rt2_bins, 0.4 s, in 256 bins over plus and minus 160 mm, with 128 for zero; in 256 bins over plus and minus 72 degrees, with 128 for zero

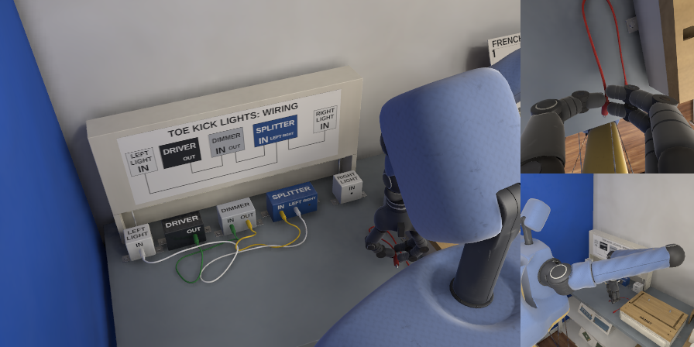R 484 -292 72, -1 -8 -100, -47 -88 7, 1, tips 0 -14 159, 15 7 159, -15 11 160. Base. Camera -168 310 1030, 73 -28 -63, -40 -91 -6

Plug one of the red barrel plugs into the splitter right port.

0 160 143 140 140 117 76 255 128 130 127 128 126 127 128 127 127 128 128 128
